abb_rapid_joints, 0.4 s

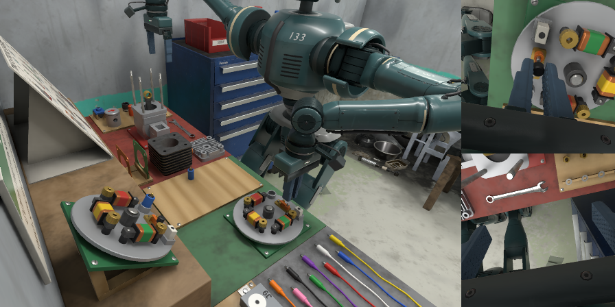R joints -15 120 29 117 -59 86 -142, 356 -322 260, 0 0 -100, 0 -100 0, 110. L joints 102 75 -113 128 -94 80 -36, 341 298 71, 0 0 -100, 100 0 0, 12. Torso joints 354. Base. Camera 805 614 525, -54 -64 -54, -78 62 5
T_ROB_R: MoveAbsJ [-14.5,120.3,28.6,117.2,-58.8,86.3,-142.3], vmax, fine, tool0;
T_ROB_R: g_MoveTo 110.0;
T_ROB_L: MoveAbsJ [102.1,74.5,-112.6,128.3,-94.3,79.6,-36.4], vmax, fine, tool0;
T_ROB_L: g_MoveTo 12.0;
Set_torso [354.5];
Set_base [0.0,0.0,0.0];

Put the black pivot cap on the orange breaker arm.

T_ROB_R: MoveAbsJ [-14.7,120.2,28.5,117.4,-59.1,86.1,-142.2], vmax, fine, tool0;
T_ROB_L: MoveAbsJ [101.2,74.2,-113.2,128.0,-95.5,78.4,-36.0], vmax, fine, tool0;
T_ROB_L: g_MoveTo 0.0;
Set_torso [356.2];
Set_base [-0.2,0.2,0.0];
